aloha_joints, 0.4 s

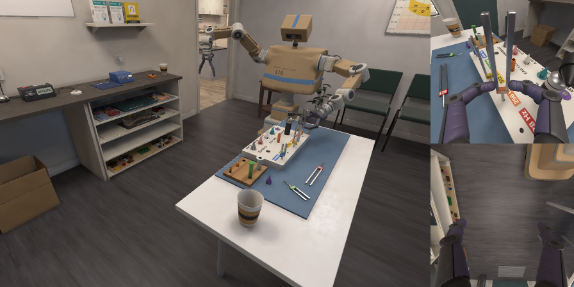R joints 138 14 124 67 65 57 100, 418 -526 252, 0 0 -100, 0 100 0, 126, tips 0 -74 146, 0 74 147. L joints 98 47 -126 68 4 12 -169, 673 330 136, 76 -45 -47, -50 -87 1, 19, tips 0 18 131, 0 -18 131. Torso joints 383. Base. Camera 1825 607 634, -70 -52 -49, -60 80 2
[1.716, 0.814, -2.204, 1.186, 0.067, 0.212, -2.947, 0.15, 0.000, 0.018, 0.131, 0.000, -0.018, 0.131, 2.412, 0.244, 2.158, 1.173, 1.142, 0.988, 1.739, 1.00, 0.000, -0.074, 0.146, 0.000, 0.074, 0.147, 0.383, 0.000, 0.000, 0.000]

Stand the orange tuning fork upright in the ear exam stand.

[1.685, 0.803, -2.201, 1.160, 0.088, 0.223, -2.953, 0.04, 0.000, -0.001, 0.118, 0.000, 0.009, 0.113, 2.412, 0.244, 2.158, 1.173, 1.142, 0.988, 1.739, 1.00, 0.000, -0.074, 0.146, 0.000, 0.074, 0.147, 0.383, 0.000, 0.000, 0.000]
